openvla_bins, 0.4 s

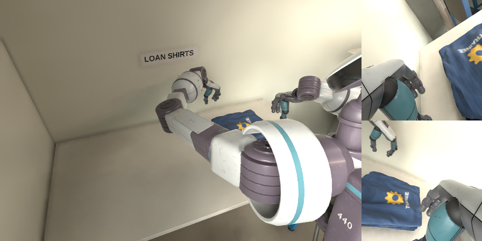R 511 -30 1142, 0 79 62, -2 -62 79, 66, tips 21 15 153, 30 101 155, 6 101 155. L 198 -135 1442, -3 72 69, -83 37 -42, 50, tips 21 -23 154, 30 -93 155, 6 -93 154. Base. Camera 959, -1 -79 -62

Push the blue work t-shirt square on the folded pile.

128 128 128 128 128 128 141 128 128 128 128 128 128 128 128 128 126 126 122 129 127 127 108 128 128 128 128 128 128 128 128 128 128 128 128
